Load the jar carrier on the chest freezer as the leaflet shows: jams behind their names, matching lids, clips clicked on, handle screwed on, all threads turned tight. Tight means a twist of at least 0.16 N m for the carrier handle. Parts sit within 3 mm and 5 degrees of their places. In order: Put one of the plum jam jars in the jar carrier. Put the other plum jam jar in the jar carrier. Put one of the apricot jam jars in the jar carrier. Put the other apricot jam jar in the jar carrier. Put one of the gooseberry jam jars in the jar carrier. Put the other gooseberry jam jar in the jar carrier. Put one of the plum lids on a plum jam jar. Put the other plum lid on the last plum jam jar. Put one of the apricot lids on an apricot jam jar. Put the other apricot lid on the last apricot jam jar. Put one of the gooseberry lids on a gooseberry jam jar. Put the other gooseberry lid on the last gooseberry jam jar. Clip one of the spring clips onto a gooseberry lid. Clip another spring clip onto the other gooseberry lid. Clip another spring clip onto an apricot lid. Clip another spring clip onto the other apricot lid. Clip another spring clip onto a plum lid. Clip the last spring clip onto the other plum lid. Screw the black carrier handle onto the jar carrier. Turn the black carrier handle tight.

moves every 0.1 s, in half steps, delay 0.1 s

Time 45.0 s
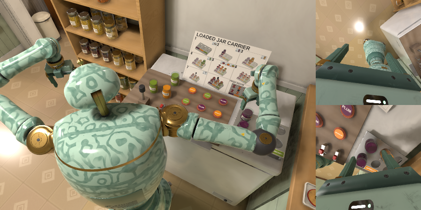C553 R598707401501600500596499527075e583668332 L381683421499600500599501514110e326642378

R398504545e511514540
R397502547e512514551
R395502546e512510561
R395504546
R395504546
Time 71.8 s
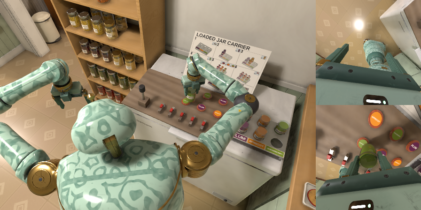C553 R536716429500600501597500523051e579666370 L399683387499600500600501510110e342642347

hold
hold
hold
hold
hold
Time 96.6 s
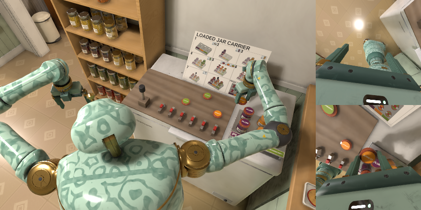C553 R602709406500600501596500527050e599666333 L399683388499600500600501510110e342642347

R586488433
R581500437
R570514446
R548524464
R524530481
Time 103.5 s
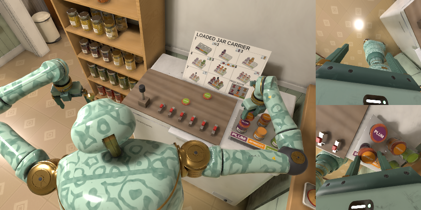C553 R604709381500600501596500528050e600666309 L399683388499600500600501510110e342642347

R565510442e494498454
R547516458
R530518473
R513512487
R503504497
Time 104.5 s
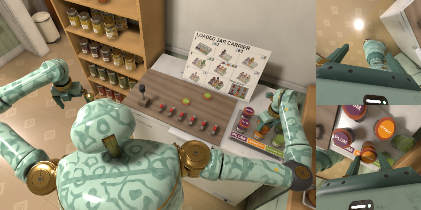C553 R615715372500600500596500527050e599666301 L399683388499600500600501510110e342642347

R500522500
R498514499
R498506499500500500514
hold
hold
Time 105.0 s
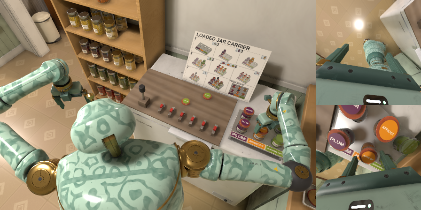C553 R615719372500600500596500527064e599667301 L399683388499600500600501510110e342642347

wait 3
R500480500
R495456503500500500506
R483438512e503492515
R467430525
R446442541
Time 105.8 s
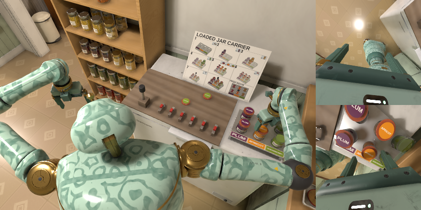C553 R613711373500600500596500527070e599666302 L399683388499600500599501510110e342642347

R427464551
R419488558
R416506558
R417520556
R420526556
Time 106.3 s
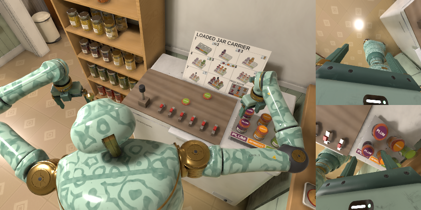C553 R594703386500600500596500527070e601664316 L399683388499600500599501510110e342642347

R419530558
R419532558
R420532556
R420530556
R420532556
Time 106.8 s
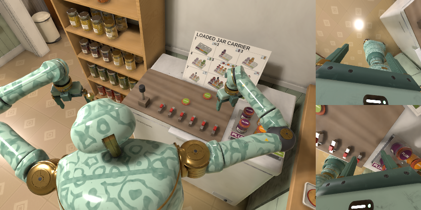C553 R570712404500600499596500527070e597667339 L399683388499600500600501510110e342642347

R420532556
R420532556
R422532557e461512576
R422534557
R422532557
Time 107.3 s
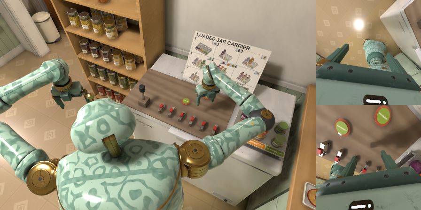C553 R548721419500600499596500527070e587671361 L399683388499600500599501510110e342642347

R428532552
R436530546
R452526536
R470520524503500500500
R485512511
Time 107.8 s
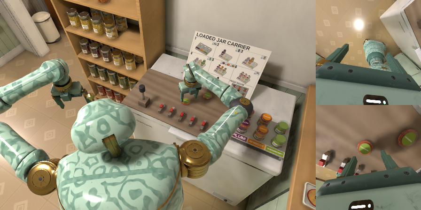C553 R531729431500600499596500527070e575675374 L399683388499600500600501510110e342642347

hold
hold
hold
R500514500
R499528502
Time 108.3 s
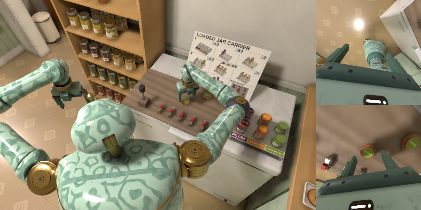C553 R530731432500600500596500527070e574675374 L399683388499600500600501510110e342642347

R500530500
R500524500
R500516497
R500506500
hold
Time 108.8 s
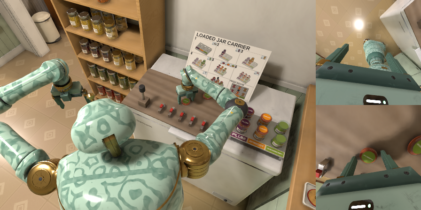C553 R530737432500600500596500527070e574679374 L399683388499600500599501510110e342642347

hold
R500498497500500500468
hold
hold
R500500500
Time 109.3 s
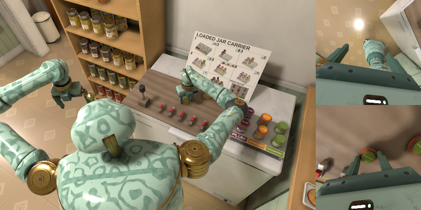C553 R530737432500600500596500527050e574679374 L399683388499600500600501510110e342642347

hold
hold
R501478498
R509456495
R530438486
R553432474
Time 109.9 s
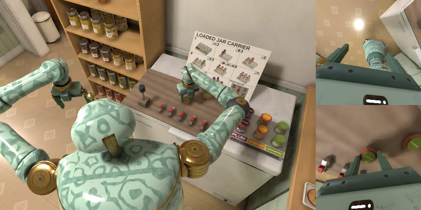C553 R532731431500600500596500528050e575676374 L399683388499600500599501510110e342642347

R572440463
R587454457
R595464454
R596470452
R598478451
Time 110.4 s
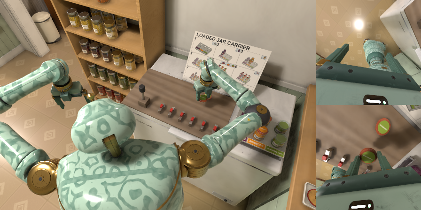C553 R556717420500600501596500527050e590668356 L399683388499600500600501510110e342642347

R599480452
R599482452
R599482452
R599482452
R599482452
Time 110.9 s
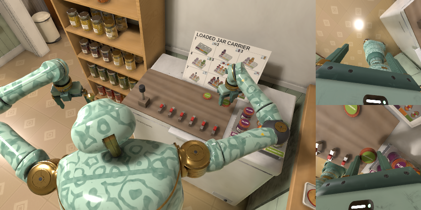C553 R583712407500600500596500527050e598666336 L399683388499600500600501510110e342642347

R598482454
R598484454
R599484452
R599482452
R599484452
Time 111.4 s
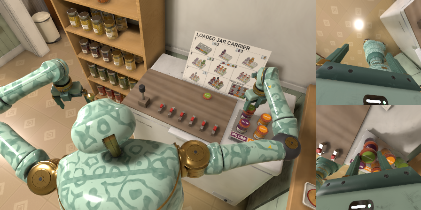C553 R610708394500600500596500527050e600666323 L399683388499600500600501510110e342642347

R598486454
R601490453
R598498454
R590510457
R577520463e503508505
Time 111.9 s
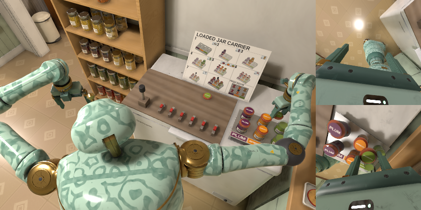C553 R636707382499600500596501527050e601665320 L399683388499600500600501510110e342642347

R552530475
R526532490
R510520498
R501506498
hold
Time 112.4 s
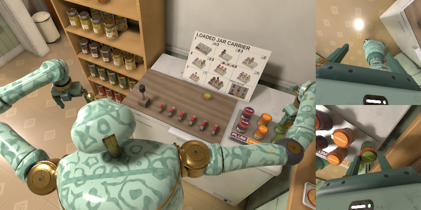C553 R644713379500600500596500527050e601666321 L399683388499600500599501510110e342642347

hold
R497508500
R497516500
R497522500
R498522499
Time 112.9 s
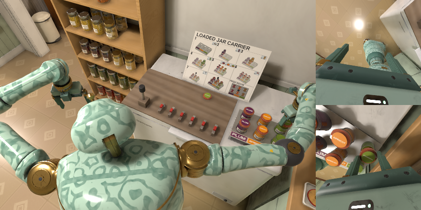C553 R643716379500600500596500527050e601666320 L399683388499600500600501510110e342642347

R498514499
R500506500500500500514
hold
hold
hold
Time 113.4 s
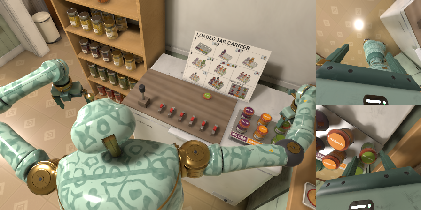C553 R643719379500600500596500527064e601667320 L399683388499600500600501510110e342642347

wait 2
R497478500
R492456504500500500506
R475442518
R454438537
R434456552
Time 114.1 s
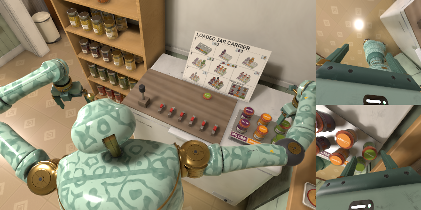C553 R639709382500600500596500527070e600665322 L399683388499600500599501510110e342642347

R419482560
R414504564500500500500
R414516567
R414524567
R415530565
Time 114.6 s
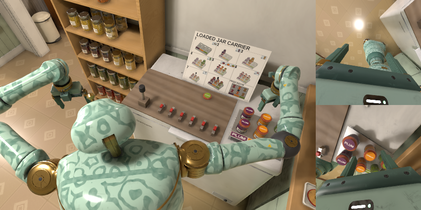C553 R618707399501600500596499527070e599666330 L399683388499600500599501510110e342642347

R417530564
R417530564
R417530564
R417530564e479506560
R417530564e475504562
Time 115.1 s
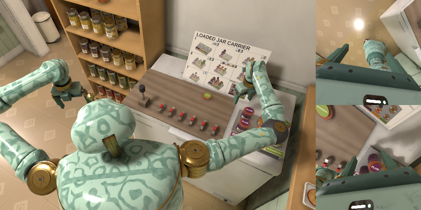C553 R595716416500600499596500527070e595668346 L399683388499600500600501510110e342642347

R419530563
R419532563
R419532563
R425530557
R434528552
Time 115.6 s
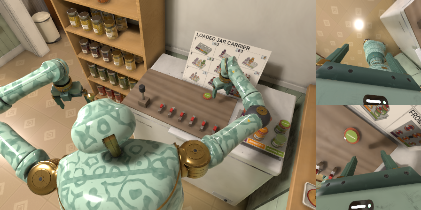C553 R572725433500600499596500527070e584672364 L399683388499600500599501510110e342642347

R450524539
R467520525
R484510513
hold
hold
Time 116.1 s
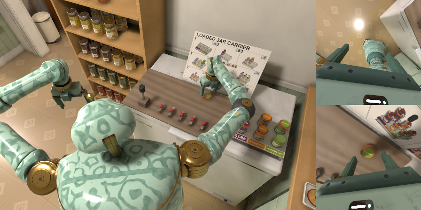C553 R562730441500600500596500527070e578674371 L399683388499600500600501510110e342642347

hold
R500514497
R500530497
R501532498
R501524498
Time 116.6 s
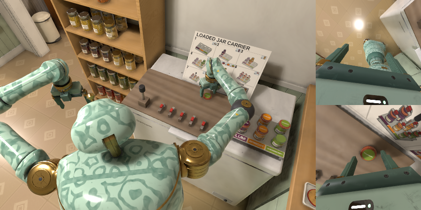C553 R562735441500600500596500527070e578676370 L399683388499600500599501510110e342642347

R498516499
R498506499
hold
R501500498
R501500498502500501468
hold
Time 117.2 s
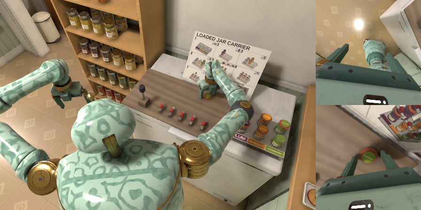C553 R562737441500600500596500527069e578678370 L399683388499600500599501510110e342642347

R500498500500500500500
hold
hold
hold
R501478496
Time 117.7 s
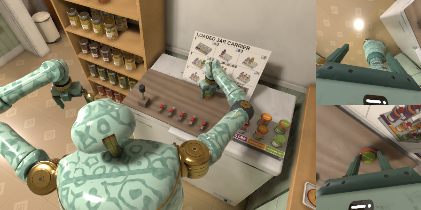C553 R562737441500600500596500527050e578678370 L399683388499600500600501510110e342642347

R504456493
R515436481
R531426466
R546430447
R556444435
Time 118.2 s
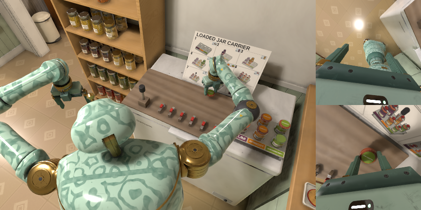C553 R566725437500600501596500527050e583672366 L399683388499600500600501510110e342642347

R564456426
R568466421
R569474419
R569478419
R569482419
